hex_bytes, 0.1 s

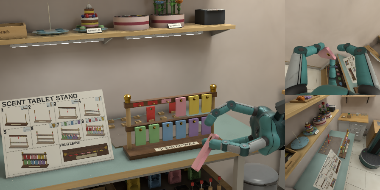R 133 282 672, -100 3 -7, -7 -16 98, 44, tips 0 -34 152, 21 12 150, -29 17 153. Base. Camera 667, -1 28 96, 100 3 0

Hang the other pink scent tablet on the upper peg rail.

7FD803803800800800CD280080080080080080080080080080A800789
